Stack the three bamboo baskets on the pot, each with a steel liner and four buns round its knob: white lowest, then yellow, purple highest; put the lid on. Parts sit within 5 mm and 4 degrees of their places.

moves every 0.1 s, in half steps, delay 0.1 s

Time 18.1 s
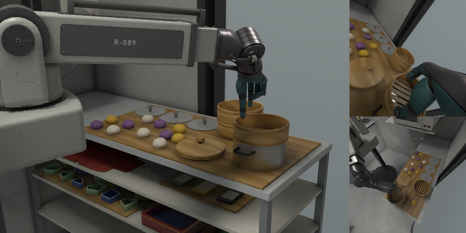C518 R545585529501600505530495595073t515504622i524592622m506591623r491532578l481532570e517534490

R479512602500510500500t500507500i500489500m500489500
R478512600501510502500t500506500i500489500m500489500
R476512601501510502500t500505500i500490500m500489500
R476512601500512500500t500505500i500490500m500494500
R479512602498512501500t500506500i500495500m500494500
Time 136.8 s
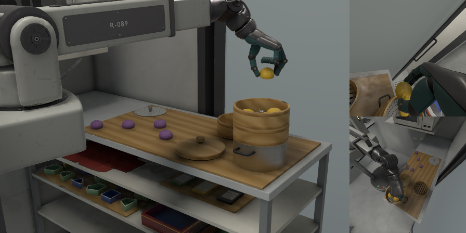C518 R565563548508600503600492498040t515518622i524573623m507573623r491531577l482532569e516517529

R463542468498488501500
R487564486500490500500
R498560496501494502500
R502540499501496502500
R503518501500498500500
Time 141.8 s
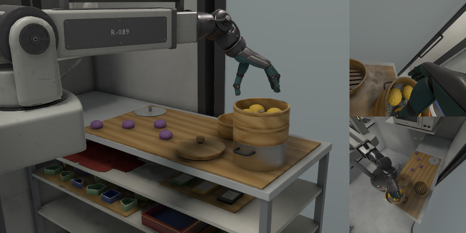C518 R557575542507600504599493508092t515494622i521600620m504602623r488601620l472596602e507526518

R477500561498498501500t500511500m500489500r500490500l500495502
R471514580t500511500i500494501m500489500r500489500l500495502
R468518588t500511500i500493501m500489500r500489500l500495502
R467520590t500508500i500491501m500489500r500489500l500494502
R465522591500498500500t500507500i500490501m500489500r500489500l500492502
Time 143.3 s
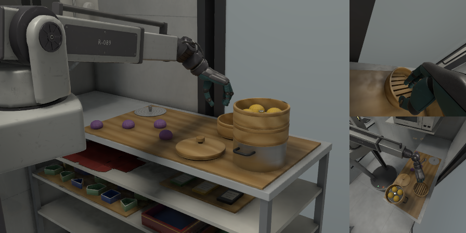C518 R535602596507600501599493511028t515524622i521567623m504568623r488569620l473571608e492547568

R502524499t500502500i500500501m500501500
Rt500502500m501499500
Ri500501500m501501500
Rm500500501
Ri500502500m500501500
R501512497m500499500
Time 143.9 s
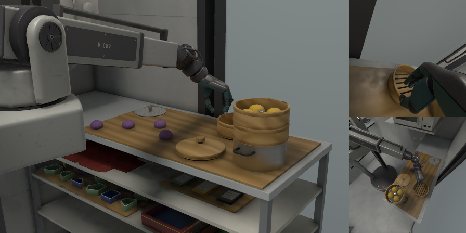C518 R535606596507600501599493511026t515527622i521568623m504568623r488569620l473571608e492553568

R500530496
R500544496
R503552497
R501550497m500501500
R501536497
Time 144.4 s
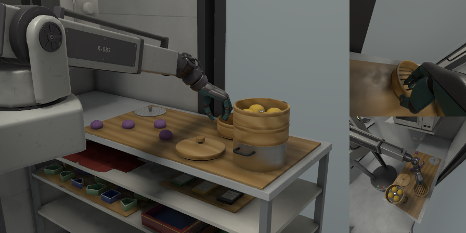C518 R535615595507600501599493511027t515527622i521570624m504567623r488569620l473571608e492560568

R502520499
R502508499
hold
Ri500497500m500499500r500498500
Rt500504500i500490498m500496500r500495500l500496500
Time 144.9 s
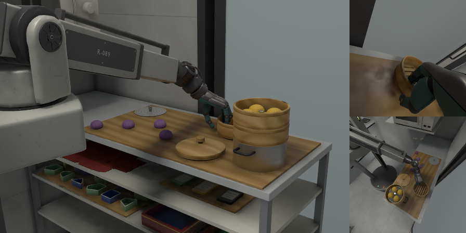C518 R535621595507600501599493511027t515527622i521570624m504568623r488569620l473571608e492565568

Ri500489498m500495500r500494500
Rt500504500i500493499m500495500r500494500l500496500
Rt499504500i500499500m500495500r500494500l500495500
Rt499504500m500495500r500494500l500495500
Rt500504500i500498500m500495500r500494500l500495500
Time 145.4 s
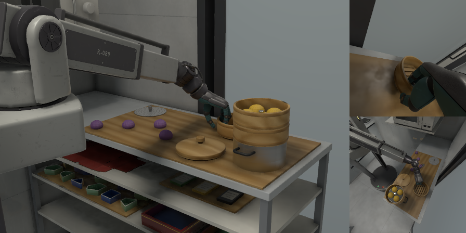C518 R535620595507600501599493511015t515531622i521560622m504562623r488561620l473566608e492565568

Rt500504500i500496499m500495500r500494500l500494500
Rt500504500i500495499m500495500r500494500l500495500
Rt500504500m500495500l500494499
Rt500501500i500502501r500499499
Rt502514494i500494498m500497498
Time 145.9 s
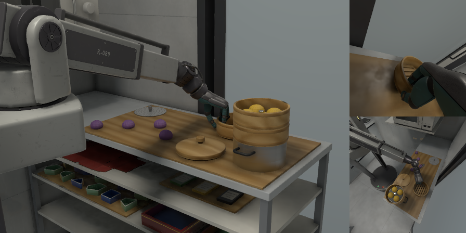C518 R535620595507600501599493511004t515536622i521557622m504555623r488552620l472557608e492565568

Rt504527486i499487495m500494496
Rt504528485i499485495l500503501
R502498499t502521490i499488496
R502492499t502519491i500487496r500499500l501501500
R502482499t502519490i500486495r501496499l500499500
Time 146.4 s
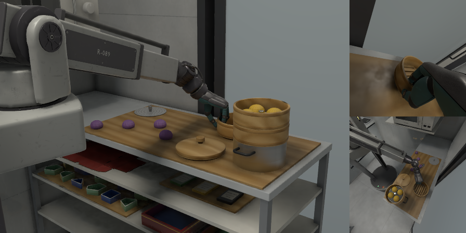C518 R535620595507600501599493511000t516541620i520558622m504553622r487553619l472558608e492565568

R502470499t502523489i499484494m501492497
R502462499
R502464499t502525488i499483494r500496498l500499500
R502470499t503528485i501482493m501491496r500496498l500498500
R502480499t503531482i501479492m501490495
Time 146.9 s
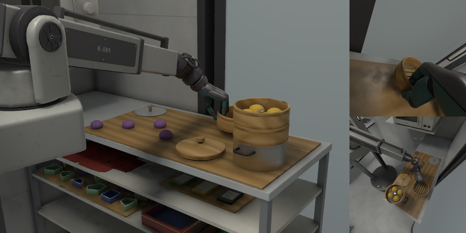C518 R535613595507600501599493511000t516541621i519557621m504552622r488552619l473557608e492558567

Rl500498500
Ri496481492m500491495
Rl500498500
hold
R502484499
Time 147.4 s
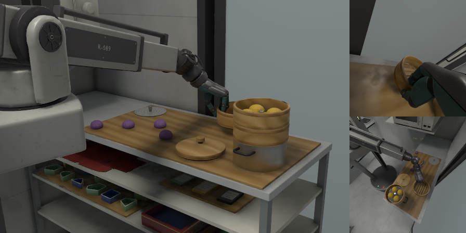C518 R535610595507600501599493511000t517540621i522556622m504551622r487551619l473555607e492556567

R502464499500502500500
R504442498498506501500t500532481l501498500
R504424498498508501500
R502408499500510500500
R502400499500512500500
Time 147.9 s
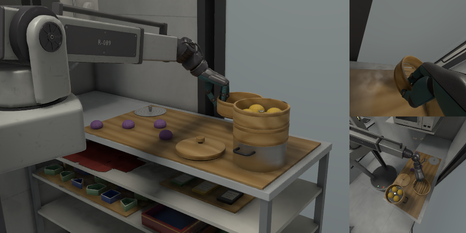C518 R535599595507600500599493508000t517540621i522556622m503551622r487551619l473555607e492546568

R504398494498512501500
R504398485498514501500
R507410464500514500500
R511430438500514500500
R514454416498514501500t499531482i497480492l500499500
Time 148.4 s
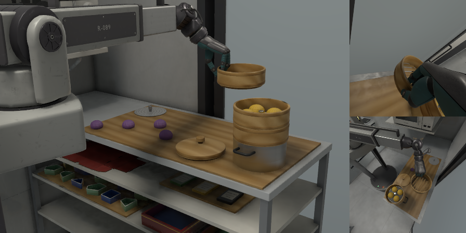C518 R535572591506600499600494496000t517540621i522556622m503551622r488551619l473555607e492523568

R514478406498514501500
R516494400497514499500
R517500398497514499500
R517502398498514501500
R517502398498512501500
